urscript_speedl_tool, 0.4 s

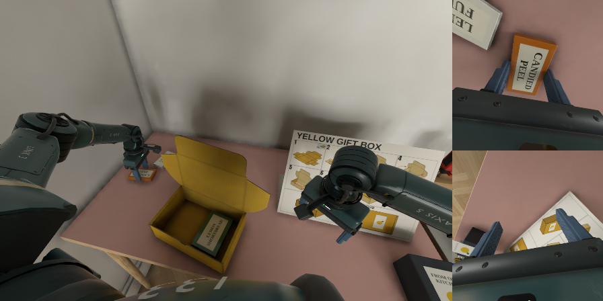R 233 430 229, 11 99 8, -61 0 79, 92. L -363 594 541, -9 100 1, -12 -1 -99, 57. Base. Head 24 41. Camera 615, 0 66 76, 100 0 0

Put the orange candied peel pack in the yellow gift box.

speedl(in_tool([0.000, 0.000, 0.000, 0.00, 0.00, 0.00]), a=5) # right
rq_move(41) # right
speedl(in_tool([-0.005, -0.001, -0.098, 0.00, 0.00, 0.00]), a=5) # left
rq_move(140) # left
set_base([0.000, 0.000, 0.000])
set_head([0.00, 0.00])
